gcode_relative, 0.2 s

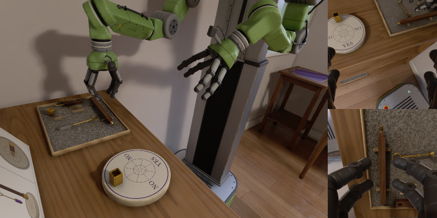R 506 -159 110, 0 0 -100, 98 -20 0, 28, tips 18 -22 147, 18 22 147, -18 22 147, -18 -22 147. L 362 89 211, 57 -40 -72, -54 -84 5, 126, tips 18 74 147, 18 -74 147, -18 -74 147, -18 74 147. Camera 850 402 430, -67 -56 -49, -68 73 10

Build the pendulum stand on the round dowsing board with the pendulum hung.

T1 G91 G1 X-5.3 Y-21.6 Z-20.8
